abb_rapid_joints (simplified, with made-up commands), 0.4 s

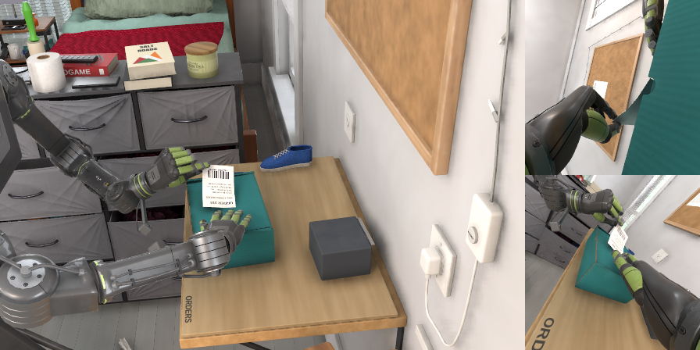R joints 64 40 -71 68 125 -57 -76, 559 -133 72, 8 34 -94, 14 93 35, 29, tips 56 104 75, 27 143 97, 4 152 105, -18 145 97, -40 124 85. L joints 18 25 -54 105 -95 -53 64, 528 98 169, 94 33 3, -19 59 -79, 0, tips 16 -33 123, 18 -47 124, 6 -44 68, -9 -40 61, -21 -40 55. Torso joints 425. Base. Camera 606 -1096 836, 4 86 -51, 100 -7 -4
T_ROB_R: MoveAbsJ [63.8,39.8,-70.7,68.3,125.1,-56.8,-75.7], v10, fine, tool0;
T_ROB_R: g_MoveTo 28.6;
T_ROB_R: Set_thumb [55.8,103.8,74.5];
T_ROB_R: Set_index [27.2,143.3,96.5];
T_ROB_R: Set_middle [4.1,151.6,104.6];
T_ROB_R: Set_ring [-17.8,145.0,97.2];
T_ROB_R: Set_little [-39.6,123.7,84.6];
T_ROB_L: MoveAbsJ [18.1,25.4,-54.0,104.7,-95.1,-52.7,63.7], v10, fine, tool0;
T_ROB_L: g_MoveTo 0.0;
T_ROB_L: Set_thumb [15.7,-33.5,123.1];
T_ROB_L: Set_index [17.7,-47.1,124.3];
T_ROB_L: Set_middle [6.1,-43.6,68.4];
T_ROB_L: Set_ring [-9.5,-39.9,60.9];
T_ROB_L: Set_little [-21.3,-39.6,55.0];
Set_torso [424.8];
Set_base [0.0,0.0,0.0];

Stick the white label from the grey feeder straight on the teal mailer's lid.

T_ROB_R: g_MoveTo 28.7;
T_ROB_R: Set_thumb [56.2,103.5,74.4];
T_ROB_R: Set_index [27.0,143.1,96.7];
T_ROB_R: Set_middle [4.1,154.3,101.1];
T_ROB_R: Set_ring [-17.6,144.4,97.6];
T_ROB_R: Set_little [-39.8,124.8,83.7];
T_ROB_L: MoveAbsJ [20.9,15.8,-53.9,103.4,-91.2,-54.6,50.7], v150, fine, tool0;
T_ROB_L: g_MoveTo 0.1;
T_ROB_L: Set_thumb [15.7,-38.0,122.7];
T_ROB_L: Set_index [18.6,-42.8,122.7];
T_ROB_L: Set_middle [6.1,-44.6,66.2];
T_ROB_L: Set_ring [-10.4,-41.6,59.1];
T_ROB_L: Set_little [-21.4,-40.6,53.5];
Set_base [0.1,0.0,0.0];
